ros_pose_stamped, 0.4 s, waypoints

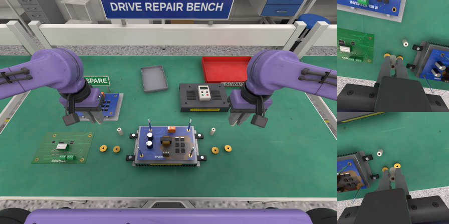R 382 -221 146, -1 1 -100, 0 -100 -1, 14. L 390 238 145, 0 -1 -100, 0 -100 1, 14. Base. Head 0 56. Camera 121 0 573, 57 0 -82, 0 -100 0
right_pose: {position: {x: 0.3821, y: -0.2205, z: 0.1458}, orientation: {x: -1.000, y: 0.002, z: 0.004, w: 0.004}}
right_gripper: {position: 0.0140}
left_pose: {position: {x: 0.3896, y: 0.2376, z: 0.1451}, orientation: {x: 1.000, y: -0.002, z: 0.002, w: 0.004}}
left_gripper: {position: 0.0140}
base: {forward: 0.0000, left: 0.0000, turn_left: 0.000}
head: {pan: 0.000, tilt: 0.969}

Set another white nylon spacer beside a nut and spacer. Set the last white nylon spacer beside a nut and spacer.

right_pose: {position: {x: 0.3880, y: -0.2308, z: 0.0473}, orientation: {x: -1.000, y: 0.002, z: 0.002, w: 0.000}}
right_gripper: {position: 0.0089}
left_pose: {position: {x: 0.3889, y: 0.2488, z: 0.0474}, orientation: {x: 1.000, y: -0.002, z: 0.001, w: 0.000}}
left_gripper: {position: 0.0089}
head: {pan: -0.001, tilt: 0.969}
